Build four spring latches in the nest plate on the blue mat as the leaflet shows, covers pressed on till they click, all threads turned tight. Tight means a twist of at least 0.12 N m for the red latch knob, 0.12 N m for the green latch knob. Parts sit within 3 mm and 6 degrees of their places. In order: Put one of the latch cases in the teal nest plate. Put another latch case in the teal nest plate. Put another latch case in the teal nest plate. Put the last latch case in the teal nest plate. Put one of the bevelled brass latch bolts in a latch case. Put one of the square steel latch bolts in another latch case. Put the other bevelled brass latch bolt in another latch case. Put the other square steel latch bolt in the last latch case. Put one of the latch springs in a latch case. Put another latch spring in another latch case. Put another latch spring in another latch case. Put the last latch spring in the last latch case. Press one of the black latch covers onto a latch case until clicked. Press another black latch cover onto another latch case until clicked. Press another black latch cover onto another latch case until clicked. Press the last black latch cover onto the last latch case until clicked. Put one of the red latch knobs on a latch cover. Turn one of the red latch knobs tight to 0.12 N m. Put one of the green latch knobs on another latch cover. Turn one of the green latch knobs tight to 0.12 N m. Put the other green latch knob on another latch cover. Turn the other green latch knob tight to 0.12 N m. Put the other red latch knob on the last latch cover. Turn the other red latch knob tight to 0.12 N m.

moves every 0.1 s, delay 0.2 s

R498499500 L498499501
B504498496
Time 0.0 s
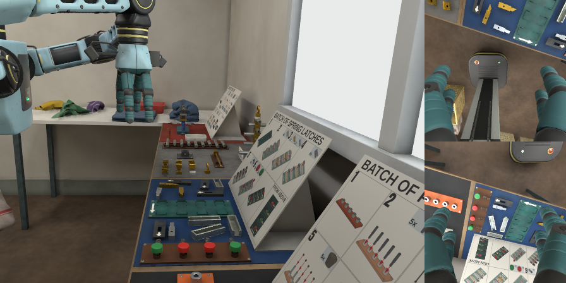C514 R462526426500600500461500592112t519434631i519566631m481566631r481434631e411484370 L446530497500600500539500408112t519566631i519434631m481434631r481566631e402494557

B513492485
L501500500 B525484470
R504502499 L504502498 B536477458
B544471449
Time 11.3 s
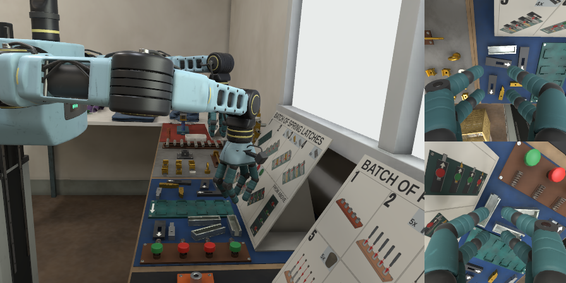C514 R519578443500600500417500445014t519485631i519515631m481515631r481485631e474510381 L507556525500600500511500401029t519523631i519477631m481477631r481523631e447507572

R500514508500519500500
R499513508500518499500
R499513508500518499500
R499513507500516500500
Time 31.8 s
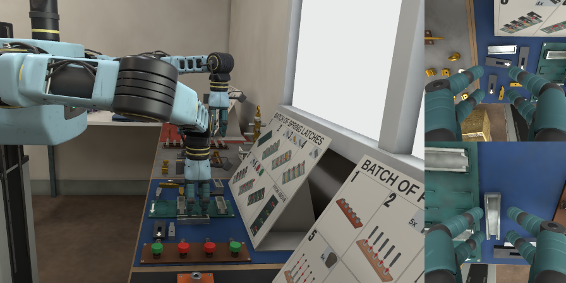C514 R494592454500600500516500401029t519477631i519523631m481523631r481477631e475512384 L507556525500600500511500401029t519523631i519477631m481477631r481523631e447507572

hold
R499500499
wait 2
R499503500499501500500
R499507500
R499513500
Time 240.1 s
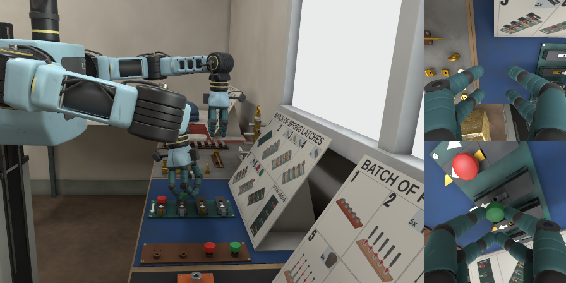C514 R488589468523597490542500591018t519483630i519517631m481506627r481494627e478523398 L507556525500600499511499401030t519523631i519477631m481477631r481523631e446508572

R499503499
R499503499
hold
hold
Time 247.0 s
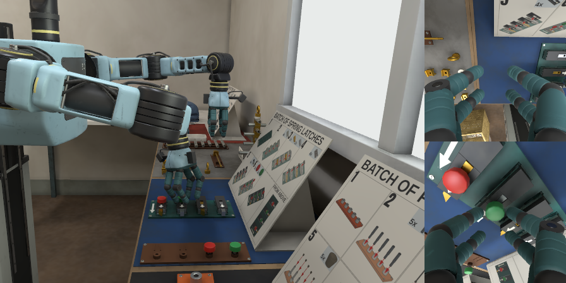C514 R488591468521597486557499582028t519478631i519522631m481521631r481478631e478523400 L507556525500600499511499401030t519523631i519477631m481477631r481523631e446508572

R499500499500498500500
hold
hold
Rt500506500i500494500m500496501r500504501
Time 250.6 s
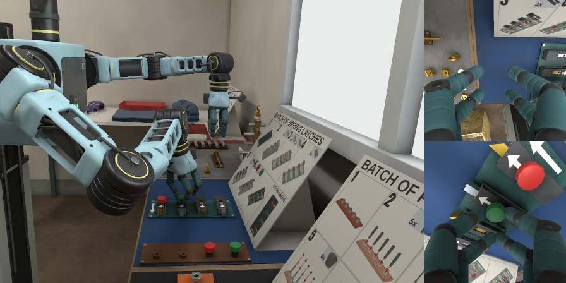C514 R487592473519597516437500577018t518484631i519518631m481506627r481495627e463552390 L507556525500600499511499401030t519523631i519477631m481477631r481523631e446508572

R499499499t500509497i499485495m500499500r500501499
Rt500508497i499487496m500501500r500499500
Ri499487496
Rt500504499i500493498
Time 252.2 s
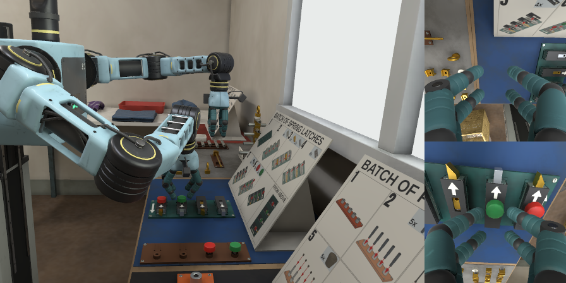C514 R483589474493597523405500469028t518478631i519523631m481521631r481479631e467544387 L507556525500600499511499401030t519523631i519477631m481477631r481523631e446508572

R494499492501424500500e510490520
R496499491500424500500e509490522
R498499491500424500500
R499499490500424500500
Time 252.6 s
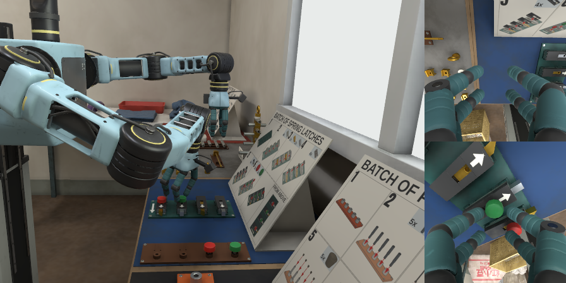C514 R480589472478597509462500408028t518478631i519523631m481522631r481478631e471540392 L507556525500600499511499401030t519523631i519477631m481477631r481523631e446508572

R501499490500424500500
R503499491500424500500
R505499492499424500500
R507499493499424500500
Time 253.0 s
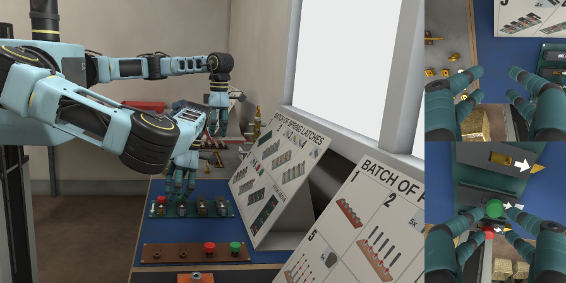C514 R480589469477597492535500406028t518478631i519523631m481522631r481478631e474536399 L507556525500600499511499401030t519523631i519477631m481477631r481523631e446508572

R508499495499424500500
R509499497500424500500
R509500499500424500500
R508502501500424500500
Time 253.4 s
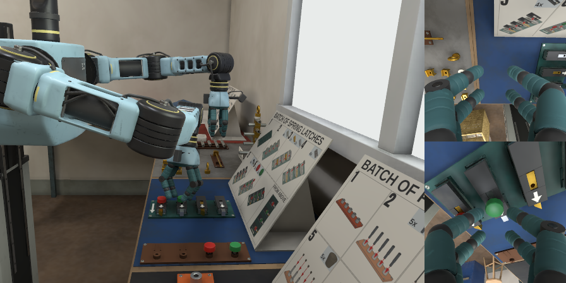C514 R483589466492597477594500466028t518478631i519523631m481522631r481478631e476531403 L507556525500600499511499401030t519523631i519477631m481477631r481523631e446508572

R507504503500424500500
R506505504500429500500
R505505504500437499500
R503504504499453499500
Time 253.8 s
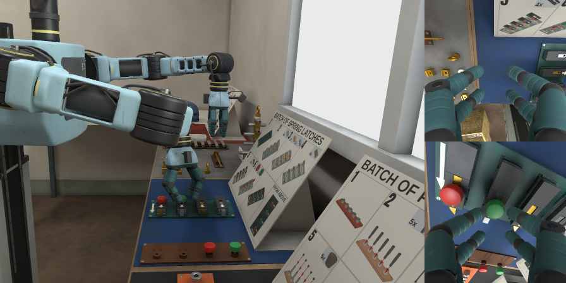C514 R486590467512597479587500549028t518478631i519523631m481522631r481478631e477525402 L507556525500600499511499401030t519523631i519477631m481477631r481523631e446508572

R501502502500472500500
hold
R499500500500496500500
hold
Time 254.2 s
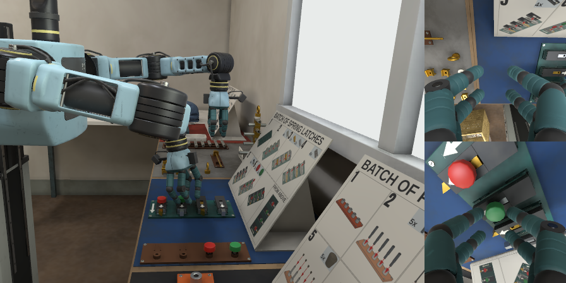C514 R488591468522597489545500589028t518478631i519523631m481522631r481478631e478522399 L507556525500600499511499401030t519523631i519477631m481477631r481523631e446508572

hold
Rt501505500i500495500m500495500r500505500
hold
R500500499500501500500t500505500i500495500r500505500
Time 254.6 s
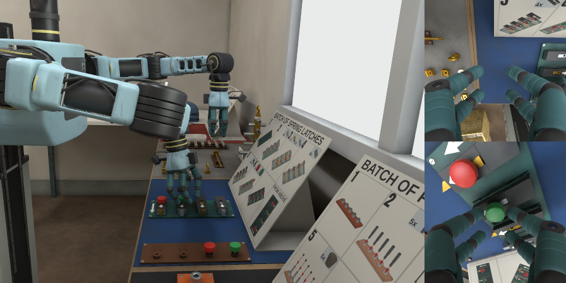C514 R488591468523597490542500591028t518478631i519523631m481522631r481478631e478522399 L507556525500600499511499401030t519523631i519477631m481477631r481523631e446508572

R499500498500504500500t500501500i500498500m500495500r500505500
R498500497500515500500t500504498i500494498m500495498r500505498e499507503
R497500496500528500500t500510496i500485495m500488495r500512495
R496500495500546500500t500515494i500478490m500481491r500519491
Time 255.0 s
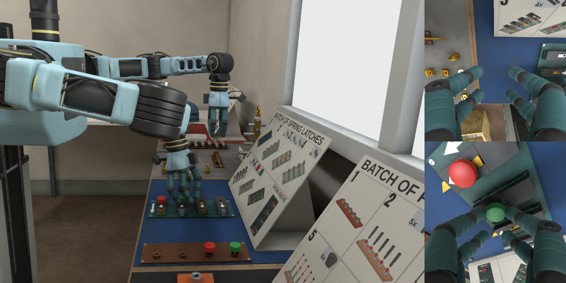C514 R488591468522597489543500590021t519482631i519520631m481517631r481483631e478522399 L507556525500600499511499401030t519523631i519477631m481477631r481523631e446508572

R494499494500561500500i500477490m500483492r500517492
R492499495500571500500t500515494i500476489r500512494
R490499496500575500500i500477490
R489500498500576500500
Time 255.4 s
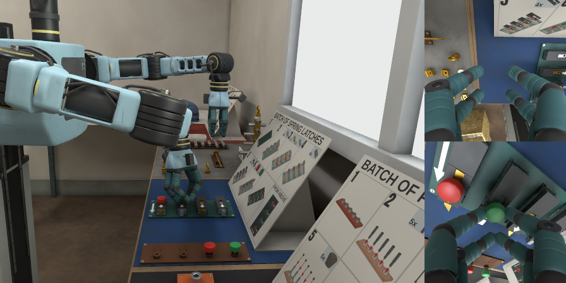C514 R487592467515597481578500563018t519483630i519518631m481506627r481494627e477526402 L507556525500600499511499401030t519523631i519477631m481477631r481523631e446508572

R489500499500576500500
R490500501500576500500
R491500503500576500500e493519492
R492500505500577500500e492520488
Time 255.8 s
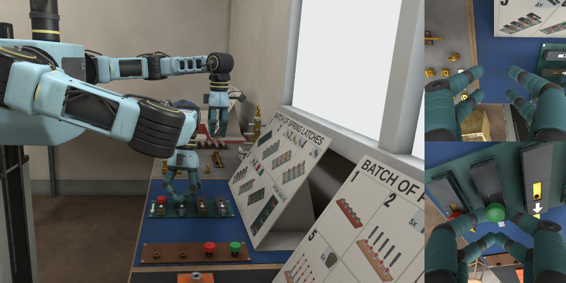C514 R483592466493597477596500473018t519483630i519518631m481506627r481494627e476531404 L507556525500600499511499401030t519523631i519477631m481477631r481523631e446508572

R494499506500577500500
R495499507500577500500
R497499508500577500500
R499499508500577501500
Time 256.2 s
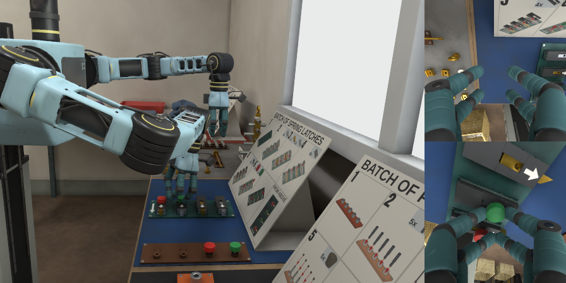C514 R480592468479597488551500414018t518483630i519518631m481506627r481494627e474537400 L507556525500600499511499401030t519523631i519477631m481477631r481523631e446508572

R501500508500577501500
R503500508500577501500
R505500507500577500500
R507499505500577500500
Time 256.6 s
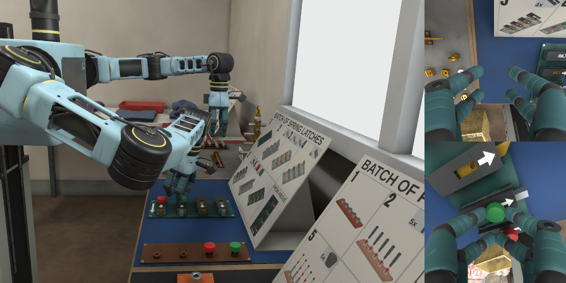C514 R480592472477597508467500405018t518483630i519518631m481506627r481494627e471541394 L507556525500600499511499401030t519523631i519477631m481477631r481523631e446508572

R508499503501577500500e487516488
R508500502501576500500
R508500500501576500500
R508500498501577500500
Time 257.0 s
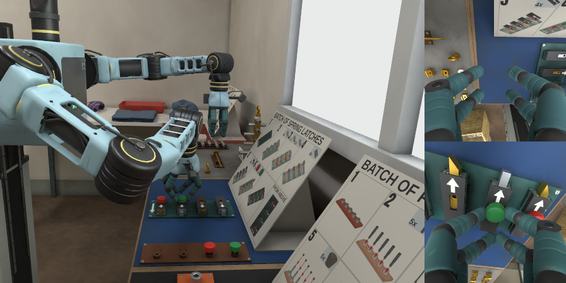C514 R483592474492597522407500464018t518483630i519518631m481506627r481494627e467545388 L507556525500600499511499401030t519523631i519477631m481477631r481523631e446508572

R507499496501575500500
R506499495501567500500
R504499495501555500500
R502499496501536500500
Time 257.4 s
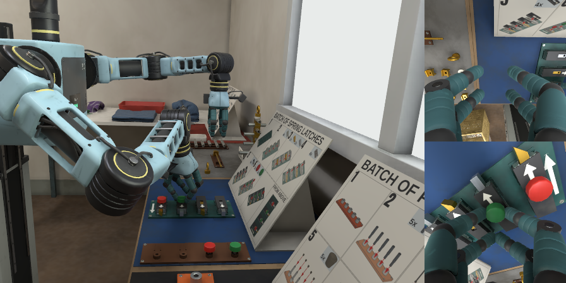C514 R486592474514597520417500555018t518483630i519518631m481506627r481494627e463551388 L507556525500600499511499401030t519523631i519477631m481477631r481523631e446508572

R500500498500519500500
hold
hold
hold
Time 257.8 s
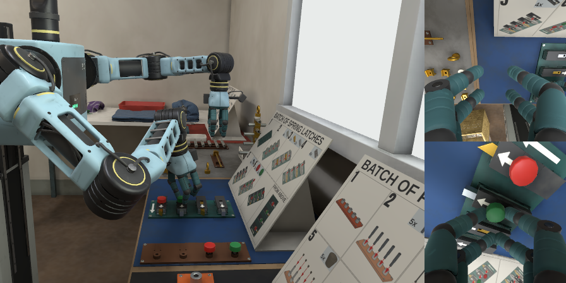C514 R488592472521597514445500583018t518483630i519518631m481506627r481494627e461555391 L507556525500600499511499401030t519523631i519477631m481477631r481523631e446508572

hold
R499499500500498500500t500508498i500488496m500495498r500505498
R499499500500495500500t500499500i500499500m500501500r500501500
R498497501500484500500t500498500i500502500m500502500r500498500
R497496502500470500500t500496500i500504500m500504500r500496500
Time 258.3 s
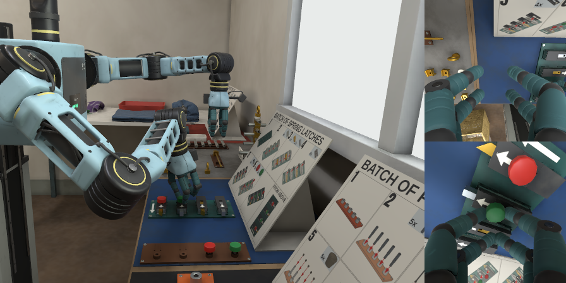C514 R488592472521597514445500584018t518483630i519518631m481506627r481494627e462555392 L507556525500600499511499401030t519523631i519477631m481477631r481523631e446508572

R495494503500453500500r500496500
R492493503500439500500
R491494502500430500500i500501500m500507502r500493502
R490495501501426500500m500509503r500491503
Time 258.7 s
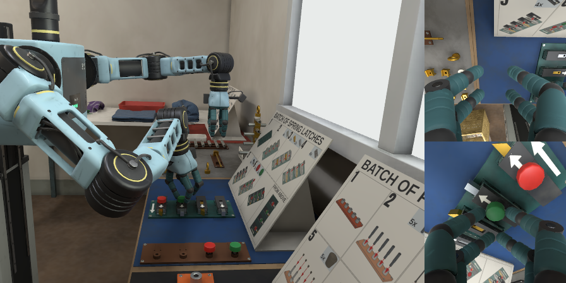C514 R487591473516597519424500565025t518480631i519521631m481509627r481491627e463552390 L507556525500600499511499401030t519523631i519477631m481477631r481523631e446508572

R490497499501425500500m500510503r500490503
R490498497501424500500t500499500
R491498496501424500500m500505501r500495501
R492499494500424500500m500503501r500497501
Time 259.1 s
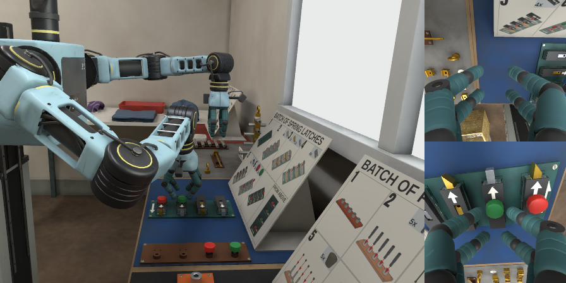C514 R484589474500597524400500500027t518479631i519522631m481515629r481485629e466547387 L507556525500600499511499401030t519523631i519477631m481477631r481523631e446508572

R493499493500424500500
R495499492500423500500
R497499491500424500500
R499499490500424500500
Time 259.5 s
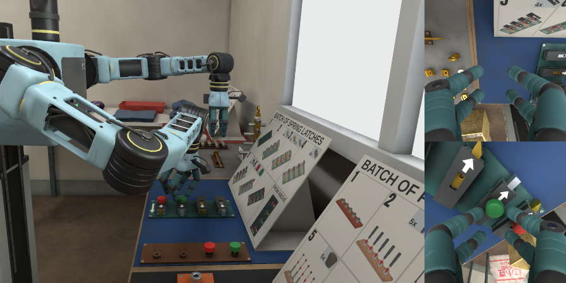C514 R480589472480597514443500418028t518478631i519522631m481521631r481479631e470542391 L507556525500600500511499401030t519523631i519477631m481477631r481523631e446508572

R500499490500424500500
R502499490500424500500
R504499492500424500500e509479518
R506499493500424500500e509475514
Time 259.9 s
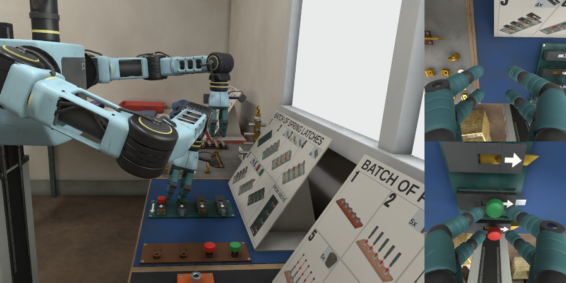C514 R480589469477597494525500403028t518478631i519522631m481522631r481478631e474537398 L507556525500600499511499401030t519523631i519477631m481477631r481523631e446508572

R508499494499424500500e507478510
R509499495499424500500
R509500498500424500500
R508501500500424500500
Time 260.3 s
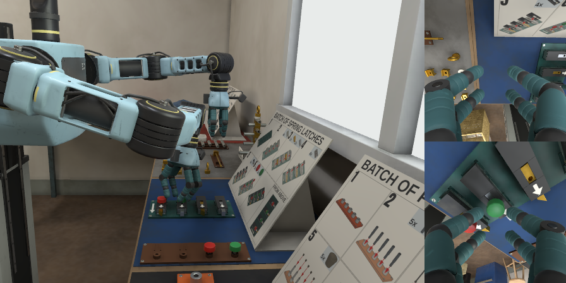C514 R482589467489597478590500456028t518478631i519522631m481522631r481478631e476530403 L507556525500600499511499401030t519523631i519477631m481477631r481523631e446508572

R508503502500424500500
R507505504500425499500
R505505504500433499500
R504504504499444499500
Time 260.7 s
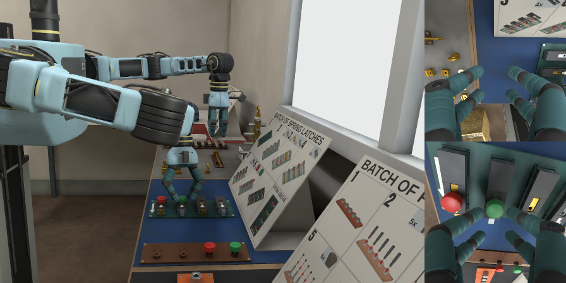C514 R485590466507597477596500529028t518478631i519522631m481522631r481478631e478525403 L507556525500600499511499401030t519523631i519477631m481477631r481523631e446508572

R502503503499463500500
hold
hold
hold
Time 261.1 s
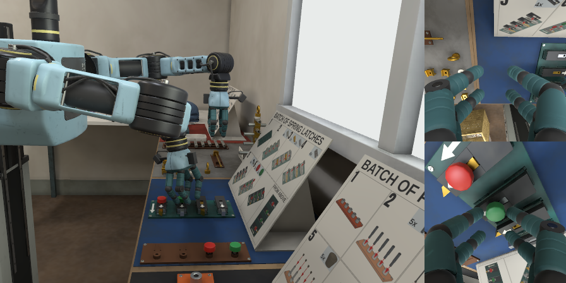C514 R488591468522597488548500588028t518478631i519522631m481522631r481478631e478521400 L507556525500600499511499401030t519523631i519477631m481477631r481523631e446508572

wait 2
Rt500504500i500495500m500496500r500505500
hold
R499500499500501500500t500504500m500496500r500505500
R499500499500504500500t500505500i500499500m500496500r500505500
